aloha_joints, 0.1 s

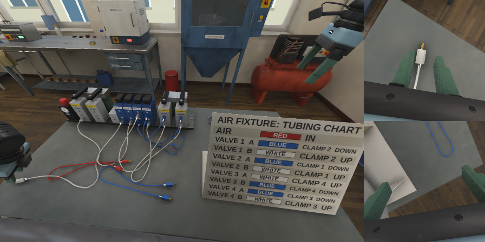R joints 133 35 -93 45 105 -104 -60, 621 -363 1190, 6 17 -98, 95 -31 0, 110. L joints 87 93 -84 110 61 -91 130, 319 620 909, -15 48 -87, 95 31 1, 31. Torso joints 451. Base. Head 5 44. Camera 169 7 1369, 72 6 -69, 9 -100 0
[1.525, 1.616, -1.473, 1.925, 1.059, -1.591, 2.272, 0.28, 2.315, 0.612, -1.622, 0.777, 1.833, -1.813, -1.041, 1.00, 0.451, 0.000, 0.000, 0.000, 0.087, 0.768]

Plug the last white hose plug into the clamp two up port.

[1.508, 1.610, -1.484, 1.916, 1.050, -1.567, 2.284, 0.28, 2.315, 0.613, -1.622, 0.779, 1.833, -1.813, -1.041, 1.00, 0.451, 0.000, 0.000, 0.000, 0.089, 0.766]
